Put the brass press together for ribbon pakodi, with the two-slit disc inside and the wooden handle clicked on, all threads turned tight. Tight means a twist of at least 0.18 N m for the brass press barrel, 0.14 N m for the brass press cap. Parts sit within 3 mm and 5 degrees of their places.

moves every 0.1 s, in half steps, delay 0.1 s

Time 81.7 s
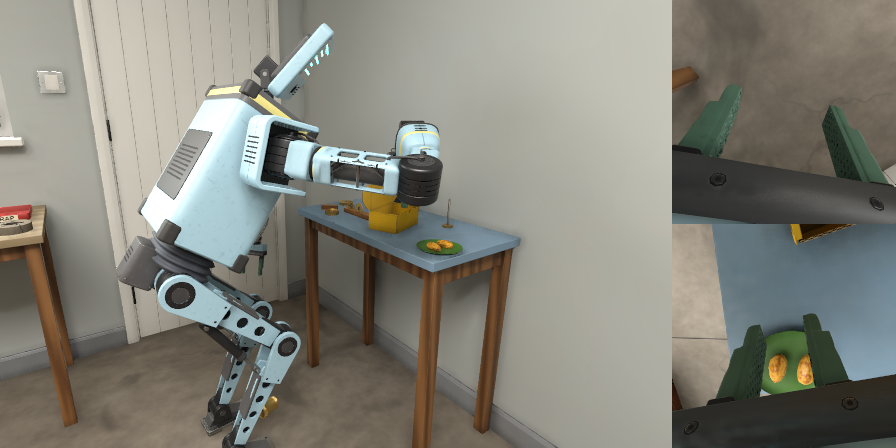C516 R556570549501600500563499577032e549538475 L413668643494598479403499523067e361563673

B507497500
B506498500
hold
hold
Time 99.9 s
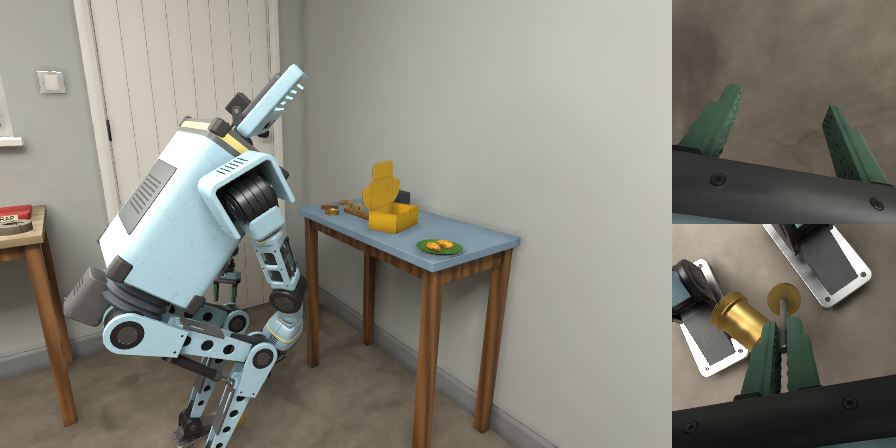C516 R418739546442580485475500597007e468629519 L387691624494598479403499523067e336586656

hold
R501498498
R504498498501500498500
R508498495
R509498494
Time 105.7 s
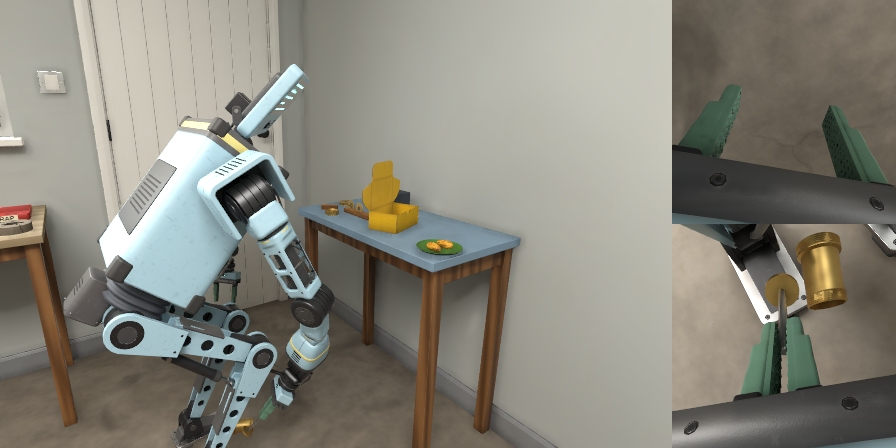C516 R441741522440579485475500597007e486628498 L387691624494598479403499523067e336586655

hold
hold
hold
R501500503
R499500504e502498511
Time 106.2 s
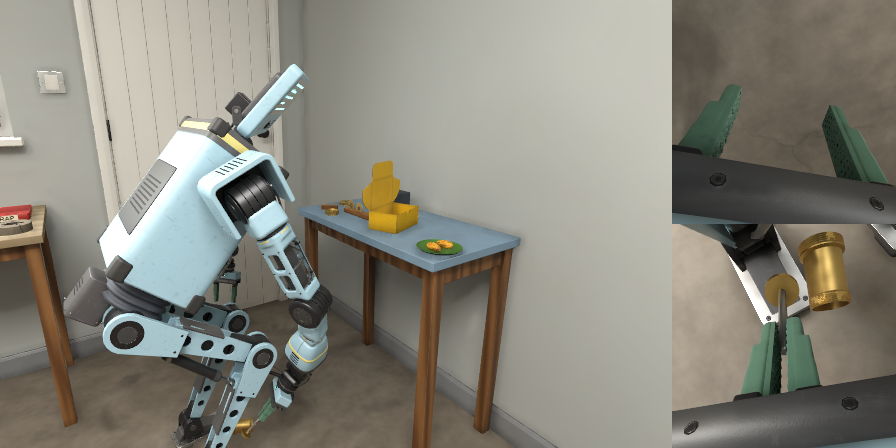C516 R441741521440579485475500597007e485629498 L387691624494598479403499523067e336586655

R497498508e502498511
R498498511
R496500509
R496500509
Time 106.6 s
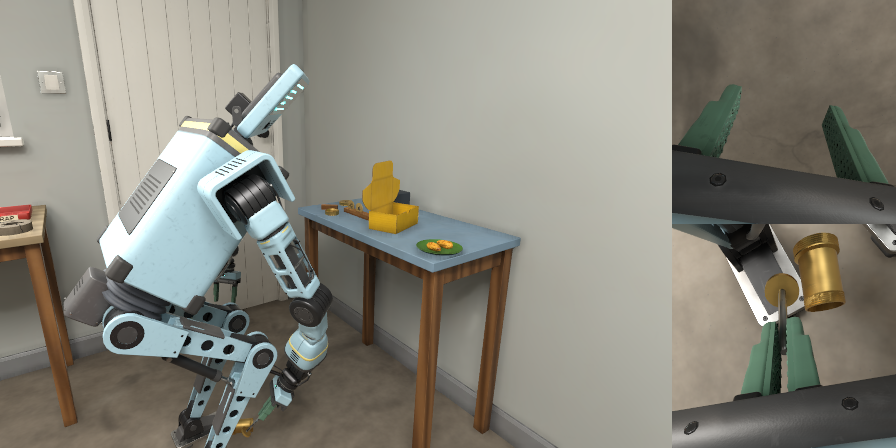C516 R440741523440579485475500597007e485628500 L387691624494598479403499523067e336586656

R498500511
R497500512
R497500515
R497500512
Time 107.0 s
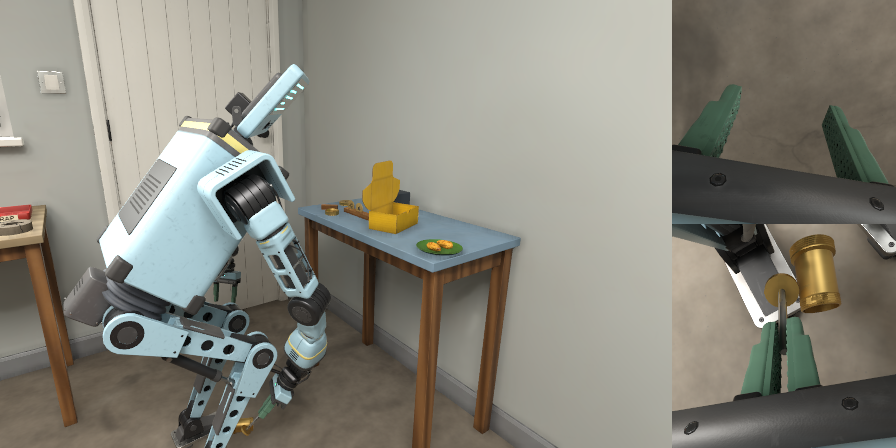C516 R440741525440579485475500597007e484629502 L387691624494598479403499523067e336586656

R498500511
R496500509
R496500509
R497498512
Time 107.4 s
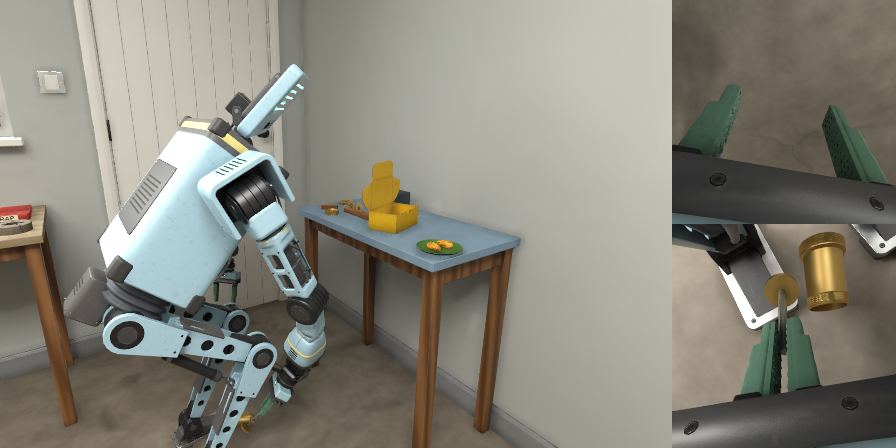C516 R439741528440579485475500597007e482629503 L387691624494598479403499523067e336586656

R497498512
R498500511
R498500511
R498500511
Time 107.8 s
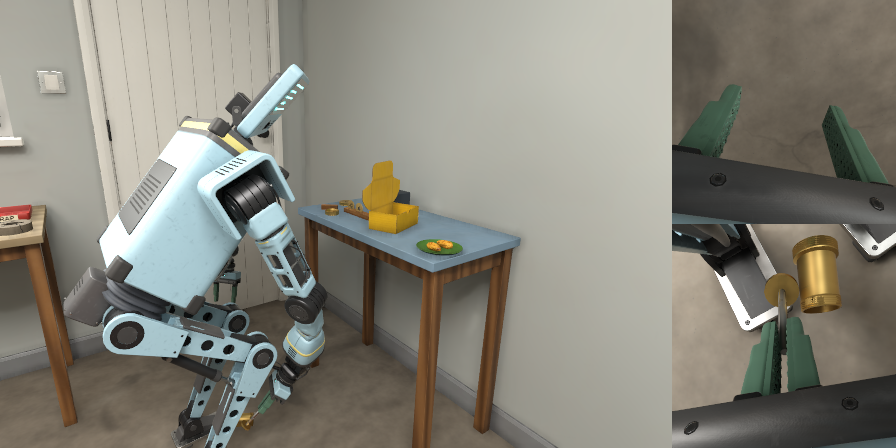C516 R439741530440579485475500597007e481629505 L387691624494598479403499523067e336586656

R497500512
R497500512
R498500511
R497500508
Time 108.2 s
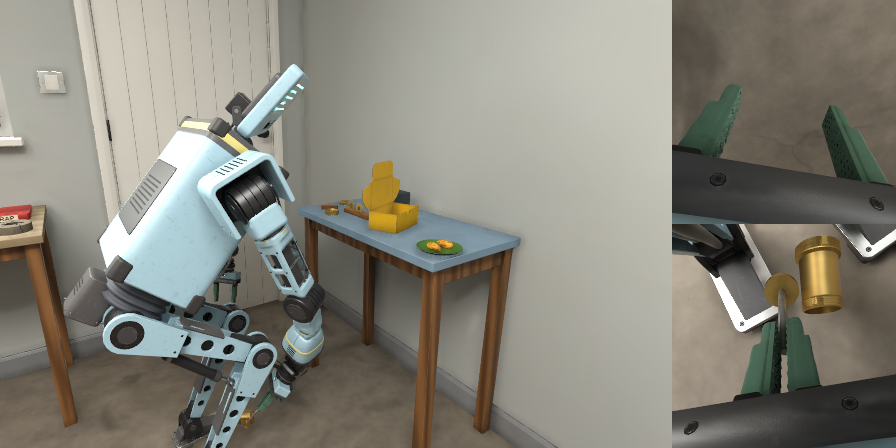C516 R438741533440579485475500597007e480629507 L387691624494598479403499523067e336586656

R497500505
hold
hold
hold
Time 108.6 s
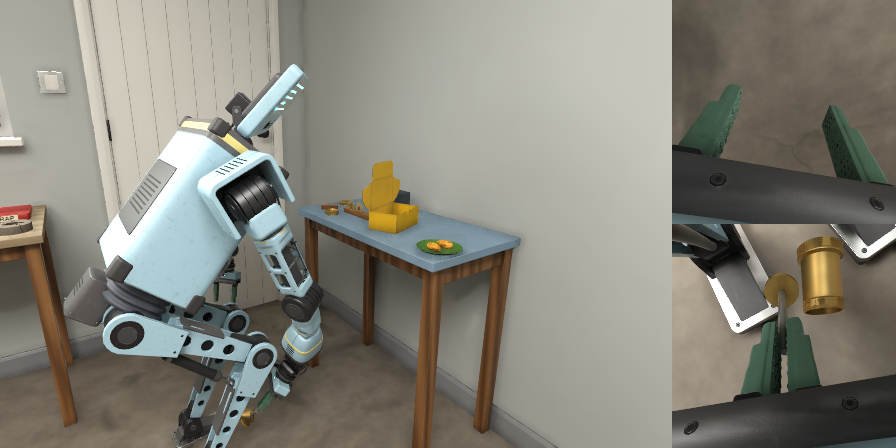C516 R438741534440579485475500597007e479629507 L387691624494598479403499523067e336586656

hold
R514496500
R533492497
R559484493
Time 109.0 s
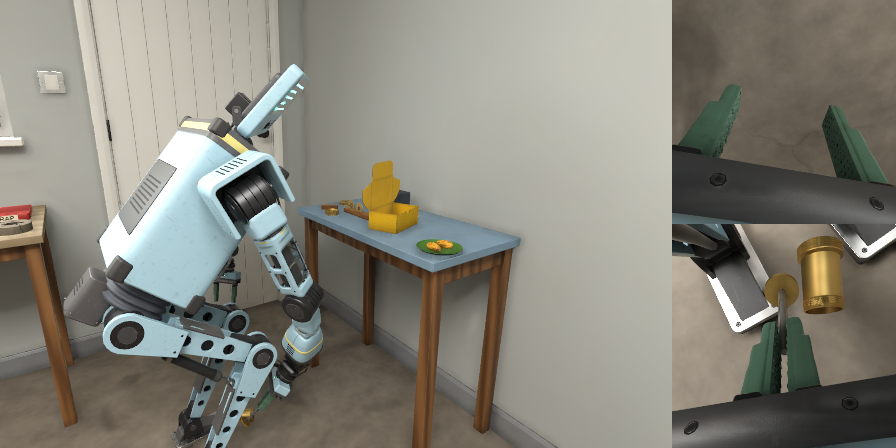C516 R440741534440579485475500597007e481629506 L387691624494598479403499523067e336586656

R579474489500500500500e563474484
R594462487501502496500
R597452482501502491500 L502500501
R598446478502502487500 L511498505500502500500
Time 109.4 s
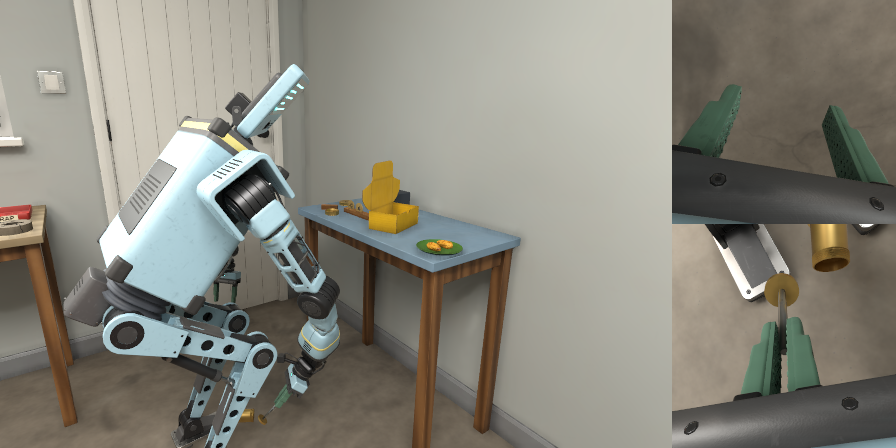C516 R458734531442581486476500597007e498621500 L387691624494598479403499523067e336586656

R593440477503504481500 L522496510500506500500
R586434475503506478500e583428446 L545494515499512502500
R579426470503506478500e569428438 L568492516499516502504
R573422469503506481500e555428426 L586490508497520501500
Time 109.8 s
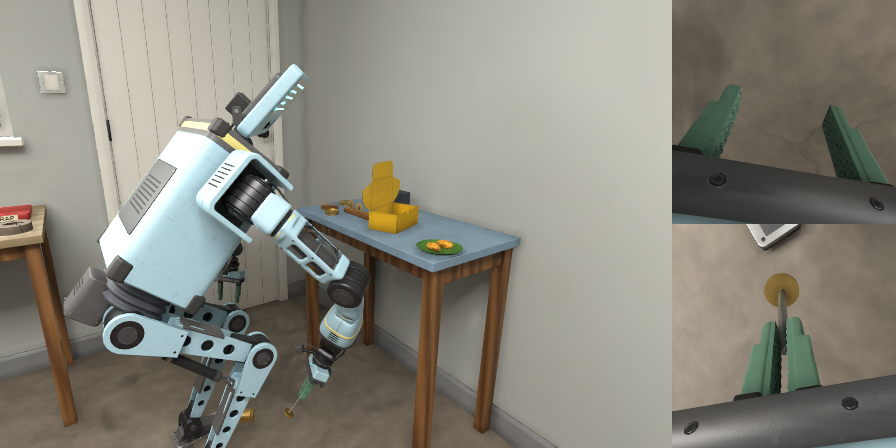C516 R478720524455589489480502598007e517605488 L395690627492597479404499529068e341592655

R568418468503506481500e542430420 L594492494496524502500
R561414465501506479500 L597494479496524502500
R556410465504506479500 L596494467497522501504
R548408462503504481500 L590496456497520501500
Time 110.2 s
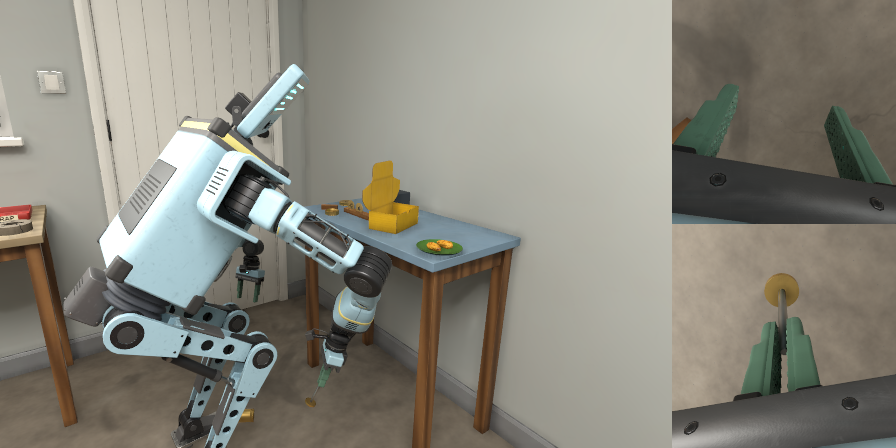C516 R493701516471595493485503599007e524588470 L415689624487597478411499545075e356606652

R542404461503504481500 L587496447497520501500
R537402462503506481500 L583496442497520501500
R532402461505506482500 L579498437497518501504
R524408463504504483500 L574500431496518502500
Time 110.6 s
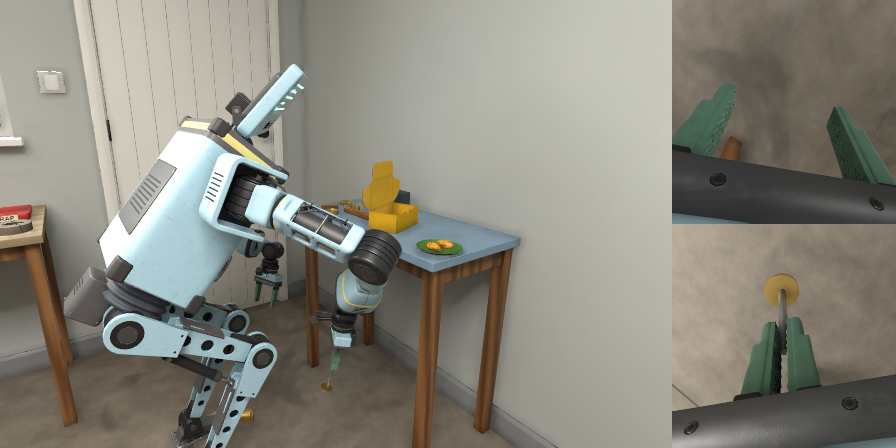C516 R502680507486599497490502599007e522573450 L434688612483596478419499558079e375617646

R516416465503504485500 L569498428496518502500
R510438473502504489500 L562498430497516501500
R505464484502502494500 L552500438497514501500
R502484494 L536500456497510501500
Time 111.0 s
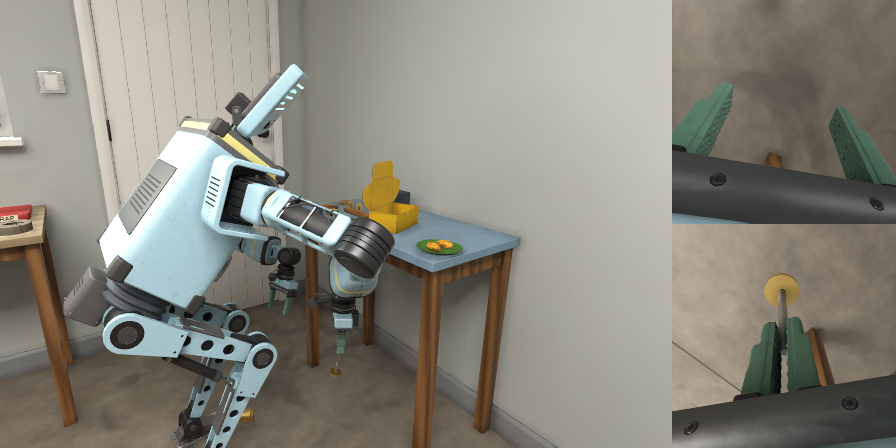C516 R505663501496600500493500600007e516565437 L448688596479595478427499569079e392623637

L519500474498506499500
L508500488
hold
L500500500500500500500
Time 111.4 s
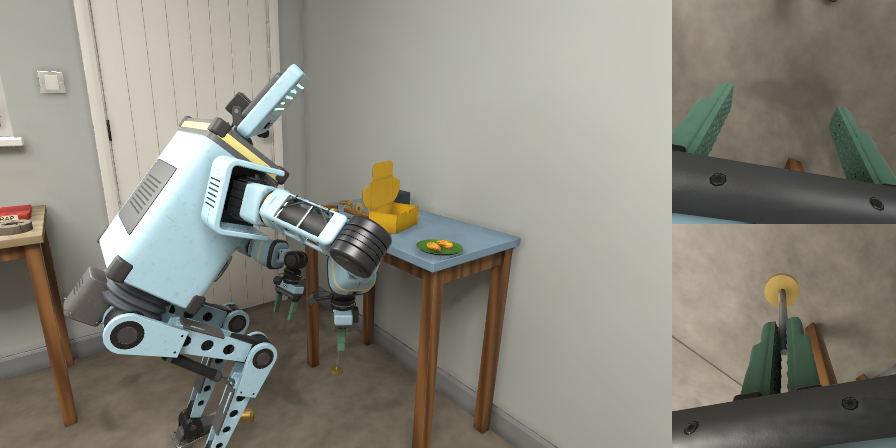C516 R505662500497600500493500600007e515565436 L452687591478595478430500571079e395624634

L500500500
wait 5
R498504499 L500504500
R498516499e496524495 L498516499e502514504
R498532499e492548487 L497532498e503532507
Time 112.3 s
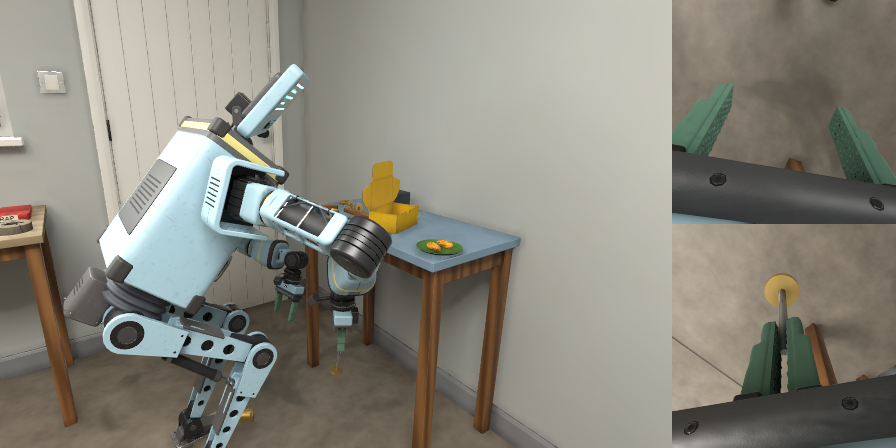C516 R505664500497600500493500600007e515567436 L452689590478595478430500571079e395625635

R499544497e490560486 L498544499499500502500e505544508
R501550498e492564490 L500552500e506546506
R500548500500500500500e496560495 L500550500e505546508
R500542500e498552496 L500542500e503546509
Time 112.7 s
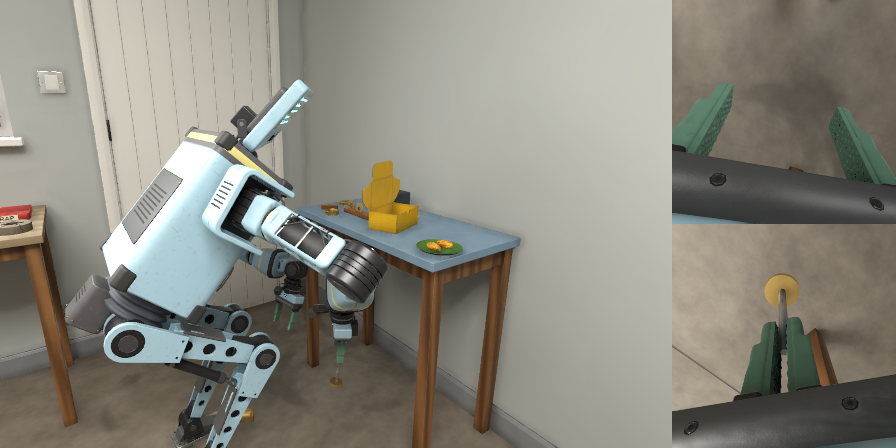C516 R505675500496600499493500600007e513580434 L452700590477595478430500572079e396635636

R500536500e499548494 L502536501e503546509
R501538498e499548494 L502538501e503546509
R502540501e498550496 L502540501e503546509
R502540501e499550497 L499540502e502546508
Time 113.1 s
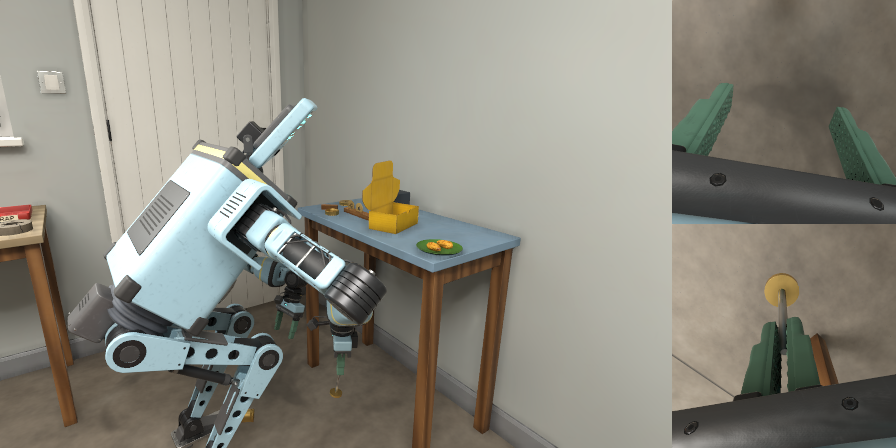C516 R505683500496600500493500600007e513588433 L452708590477595478430500571079e397643638

R500538500498500499500e498546496 L500538500e503544509
R500532500e498542496 L502534501e505542510
R500522500e497534493 L502524501501500498500e504540512
Re495520492 Le502522511
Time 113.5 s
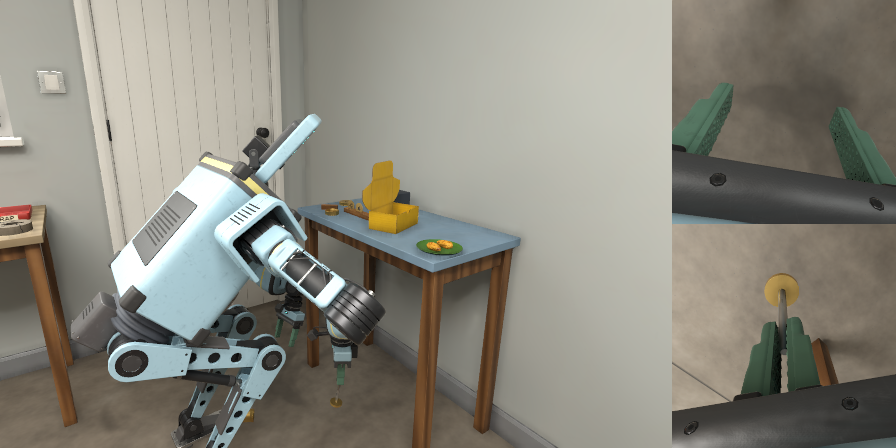C516 R505691500497600499493501600007e513601432 L452716590478595478430500571079e398655640

hold
R500500500501500498500
hold
R500502500 L500502500
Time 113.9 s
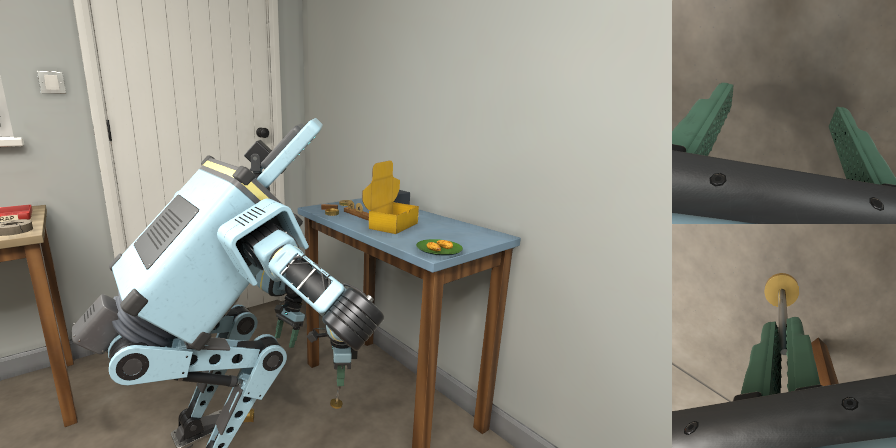C516 R505691500497600500493500600007e512601432 L452716590478595478430500571079e398656641

hold
L499506494499502502500
L495512485498504503500
L490522472497508505500
L485530457496510509500
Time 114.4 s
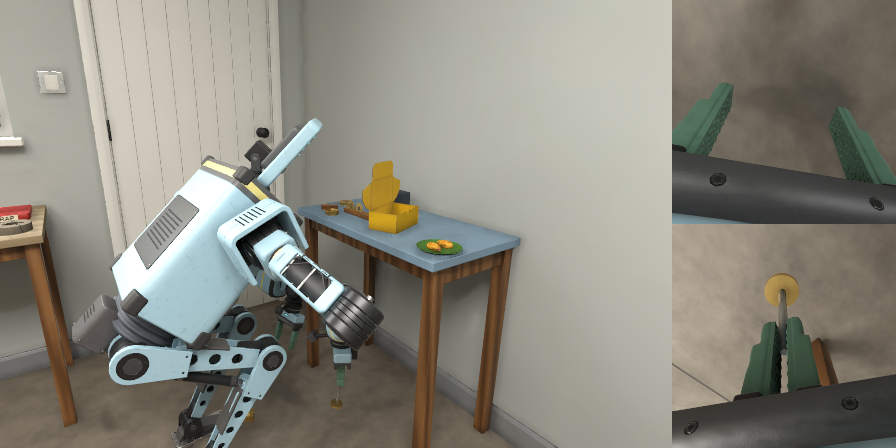C516 R505691500497600500493500600007e512601432 L452718588476594478432500573079e399657639

L482538448495512511500
L482542443492514512500
L480544442492514512500
L480544442492514512500
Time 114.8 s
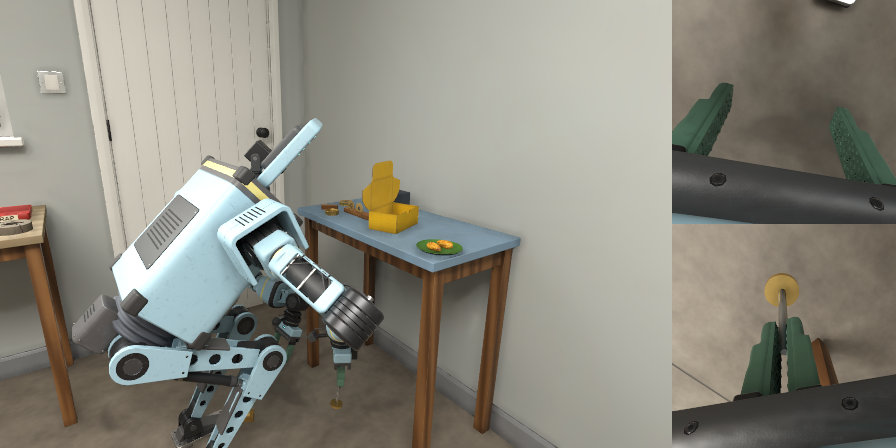C516 R505691500497600500493500600007e512601432 L447727577465591477439497579079e404660629

L479544441492514512500
L479544441492514512500
L480544442492512512500
L482542443491512513500
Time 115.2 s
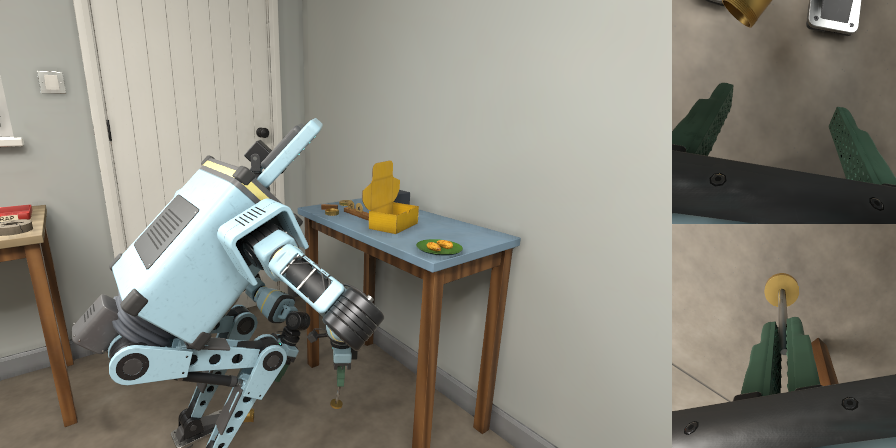C516 R505691500497600500493500600007e512601432 L443736565455586476448497585079e408663620

L480542442490514512500
L480542442491514511500
L483540446492512509500
L486534452492510509500
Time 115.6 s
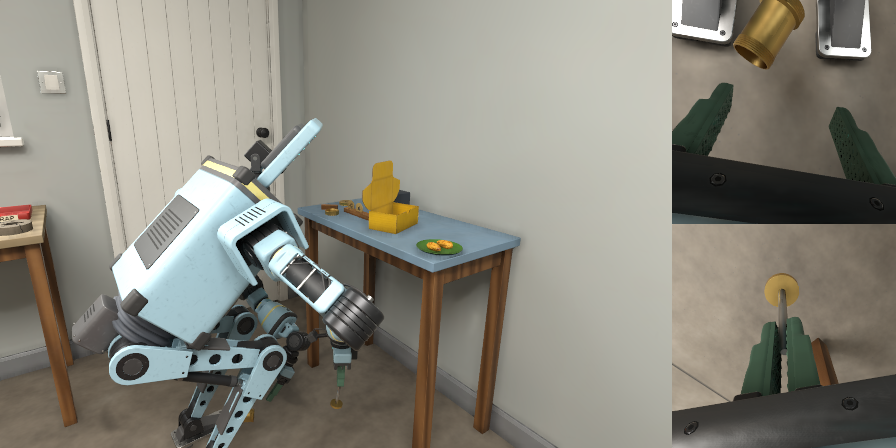C516 R505691500497600500493500600007e512601432 L438746551443579475458498591079e416663601

L489526466495506508500
L494516480497504505500
L498508492
hold
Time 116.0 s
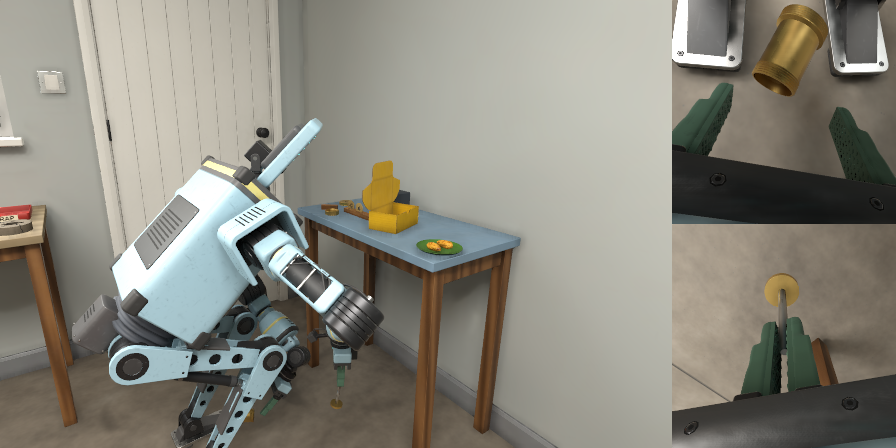C516 R505691500497600500493500600007e512601432 L436751544438574475463500593079e421661591

hold
hold
hold
Le511496512
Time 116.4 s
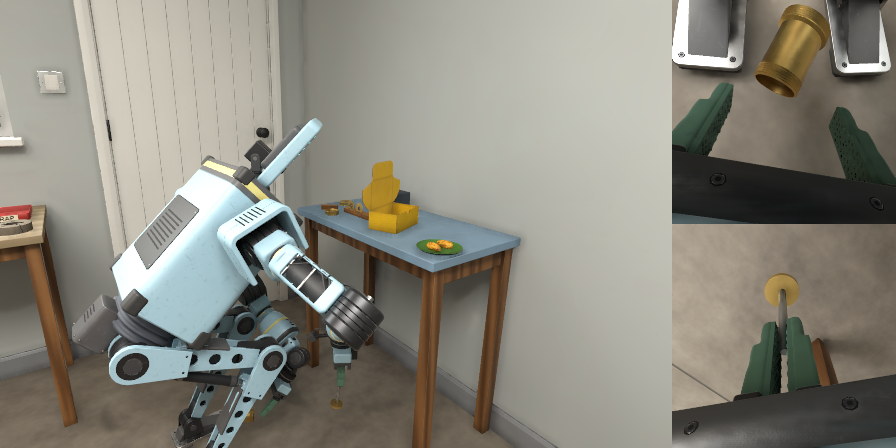C516 R505691500497600500493500600007e512601432 L436751544438575475463500593079e421661592

Le520492518
Le521490516
Le520490513
L502500501e521488511
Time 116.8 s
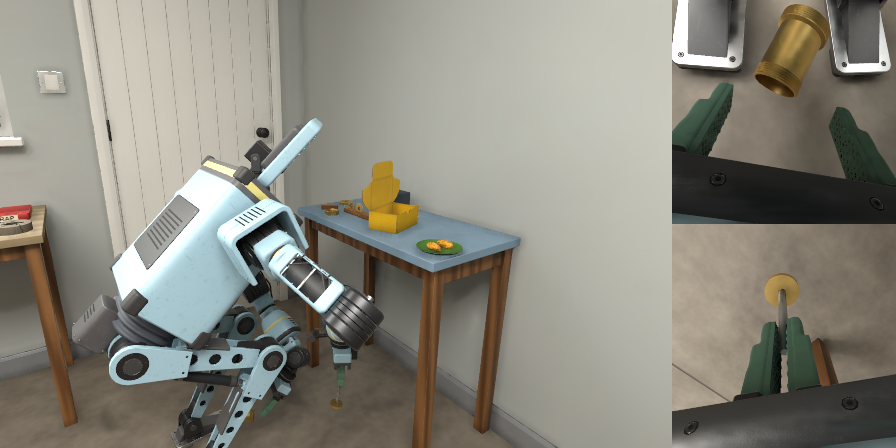C516 R505691500497600500493500600007e512601432 L436751544438575475463500593079e425659595

Le522488510
Le522488510
Le522488507
L503500499e519484503
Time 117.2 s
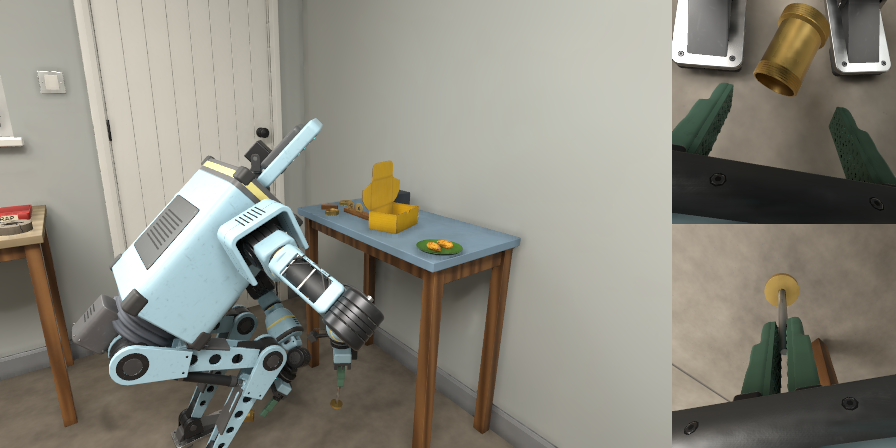C516 R505691500497600500493500600007e512601432 L435752544438575475463500593079e430657597

Le521484501
L500500500e519486503
L496502499e511492502
L493504496e498496499
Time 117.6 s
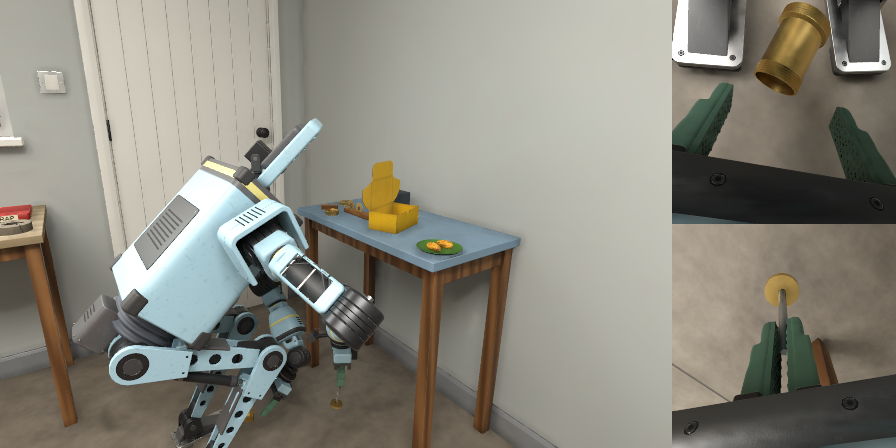C516 R505691500497600500493500600007e512601432 L435752544438575475463500593079e434654597

L485508493e491502496
L478510490500500500500e488506497
L473514487e483506496
L471514486e484508495
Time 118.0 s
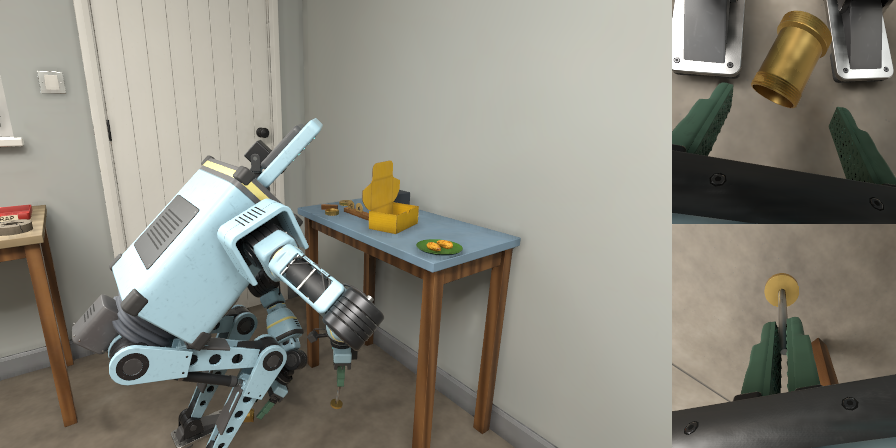C516 R505691500497600500493500600007e512601432 L431754542438575475463500593079e432656596

L471514486501498498500e484508495
L471514486e485508493
L472514489
L475514491
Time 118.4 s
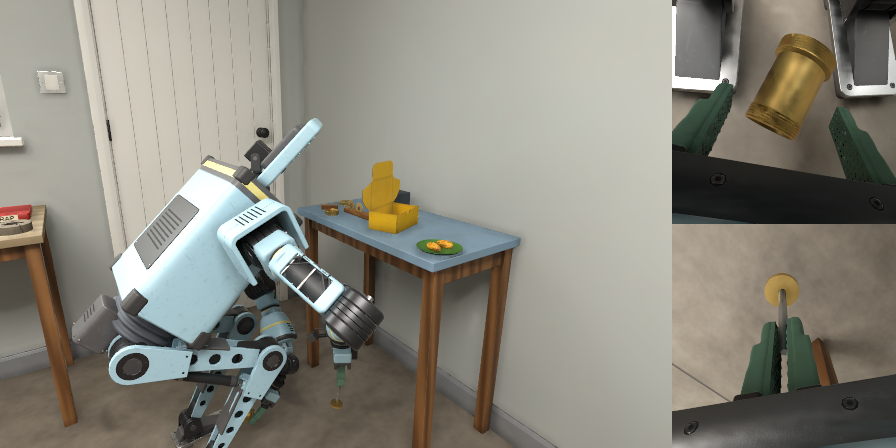C516 R505691500497600500493500600007e512601432 L424757539439575475462500592079e428658594

L483510494
L490504493
L497502498
hold
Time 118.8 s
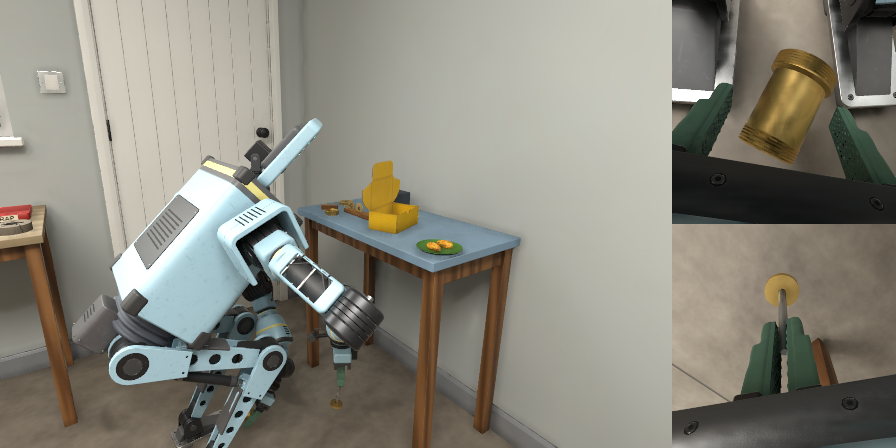C516 R505691500497600500493500600007e512601432 L422759538439575475462500592079e427658593

hold
L500500500500500500460
L500500500500500500460
L500500500500500500460
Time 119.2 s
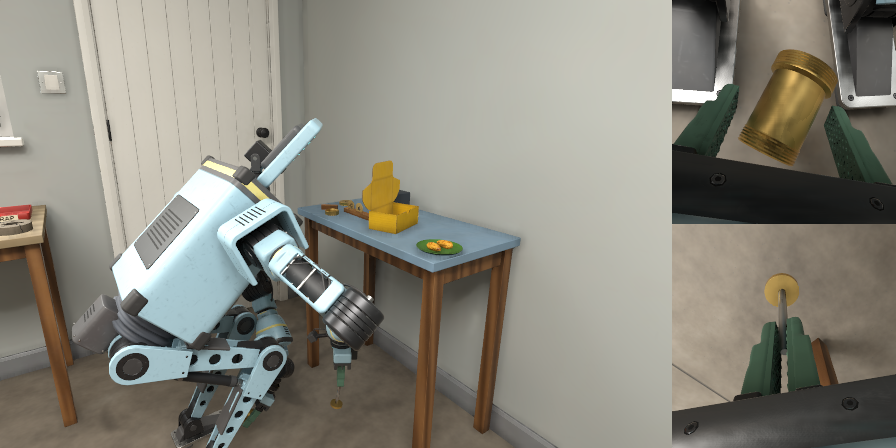C516 R505691500497600500493500600007e512601432 L422759538439575475462500592056e427658593

L500500500500500500460
L500500500500500500490
L500500500500500500490
L500500500500500500490
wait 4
L508494505
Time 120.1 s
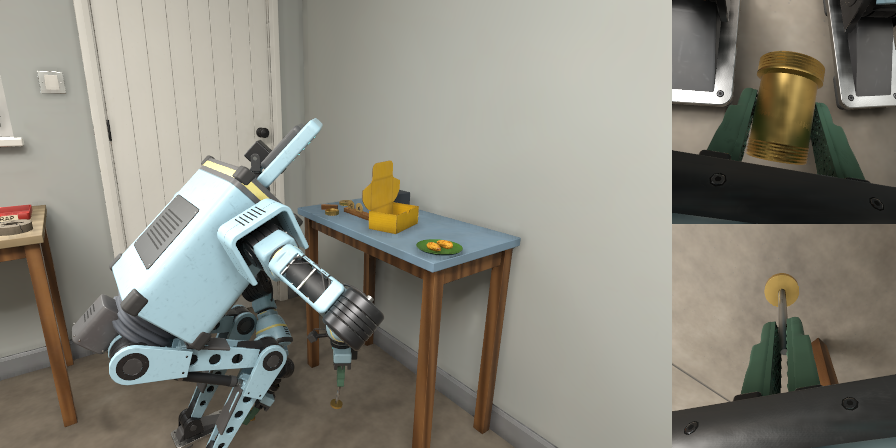C516 R505691500497600500493500600007e512601432 L422759538439575475462500592043e427658593

L518488512
L536478521e511494526
L549468532e519490536
L558462543e528482545
